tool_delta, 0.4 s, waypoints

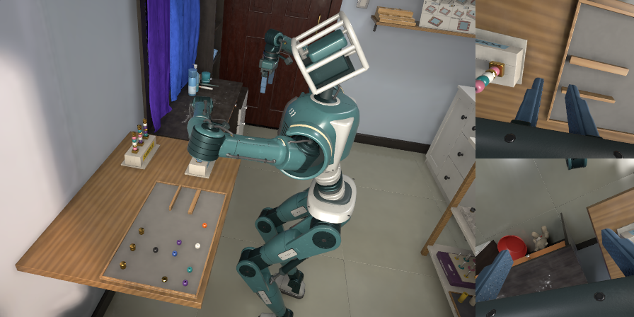R 187 583 1435, 0 100 -1, -34 0 -94, 110. L -68 729 1054, 0 100 0, -16 0 -99, 28. Base. Camera 883, 6 57 82, 100 -10 0

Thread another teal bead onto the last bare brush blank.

R500500500500500500500 L527645534499500500500 B500500500
